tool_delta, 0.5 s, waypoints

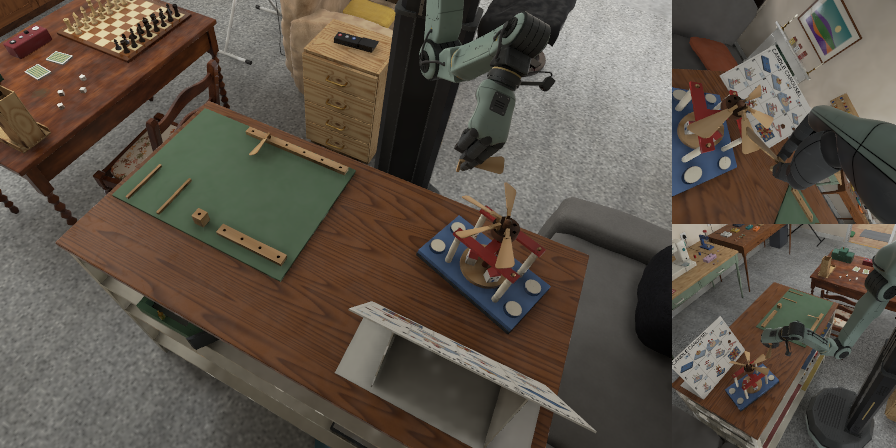R 295 682 641, -32 95 -3, -21 -10 -97, 0, tips 20 43 149, 22 65 150, 8 54 75, -13 51 67. Base. Camera 1851, 2 82 57, 100 -2 0

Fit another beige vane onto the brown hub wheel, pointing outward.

R631571479486509461501t501507497i501492497m500499501r500499501 B500500500
